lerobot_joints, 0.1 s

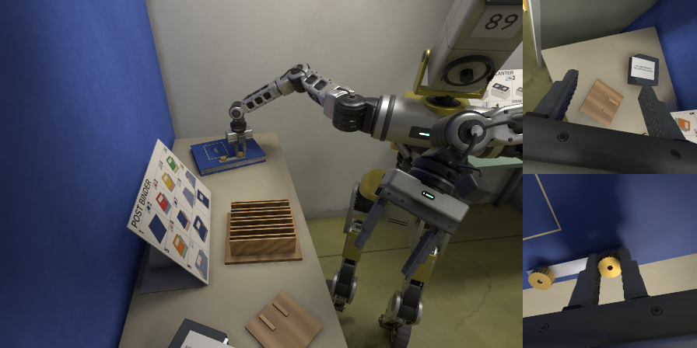R joints 83 138 -119 73 107 -60 -115, -97 -677 858, 0 0 -100, -69 72 0, 22. L joints 131 5 -114 85 98 -51 -94, 532 -84 1179, 60 -28 -75, -4 -95 32, 70. Torso joints 438. Base. Camera 864 -137 1540, -74 -34 -59, -40 92 -2
{"right_j1.pos": 83.0, "right_j2.pos": 138.3, "right_j3.pos": -119.2, "right_j4.pos": 73.0, "right_j5.pos": 106.8, "right_j6.pos": -59.7, "right_j7.pos": -115.2, "right_grip.pos": 20, "left_j1.pos": 130.5, "left_j2.pos": 5.1, "left_j3.pos": -113.6, "left_j4.pos": 85.1, "left_j5.pos": 98.1, "left_j6.pos": -51.1, "left_j7.pos": -93.7, "left_grip.pos": 63, "t1.pos": 437.5, "forward.pos": 0.0, "left.pos": 0.0, "turn_left.pos": 0.0}

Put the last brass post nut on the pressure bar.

{"right_j1.pos": 80.9, "right_j2.pos": 137.2, "right_j3.pos": -120.5, "right_j4.pos": 72.8, "right_j5.pos": 109.9, "right_j6.pos": -57.8, "right_j7.pos": -88.4, "right_grip.pos": 0, "left_j1.pos": 130.5, "left_j2.pos": 5.0, "left_j3.pos": -113.5, "left_j4.pos": 85.0, "left_j5.pos": 98.2, "left_j6.pos": -51.2, "left_j7.pos": -93.8, "left_grip.pos": 63, "t1.pos": 437.1, "forward.pos": 0.0, "left.pos": 0.0, "turn_left.pos": 0.0}
